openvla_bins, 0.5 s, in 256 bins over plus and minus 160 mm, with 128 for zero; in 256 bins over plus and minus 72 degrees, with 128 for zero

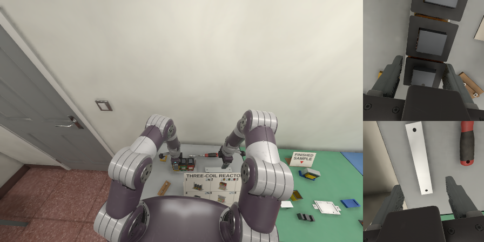R 274 271 813, 0 70 72, -1 -72 70, 72. L -37 296 859, 3 70 72, 2 72 -70, 68. Base. Camera 905, 0 -70 -71

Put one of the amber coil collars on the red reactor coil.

128 128 128 128 128 128 195 129 73 124 128 131 134 195 128 128 128
